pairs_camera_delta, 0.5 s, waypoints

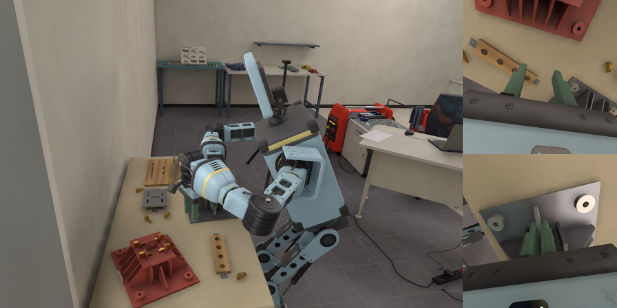R -76 225 1417, -5 92 40, -97 6 -25, 6. L -146 214 1176, -5 92 39, -56 -35 75, 44. Base. Camera 1677, 5 -92 -40

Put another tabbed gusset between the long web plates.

R: position x=-1 y=+12 z=+9 rotation rx=-0.5 ry=+0.0 rz=-0.1 grip=-6 | L: position x=+0 y=+0 z=+0 | base forward=+0 left=+0 turn_left=+0.0
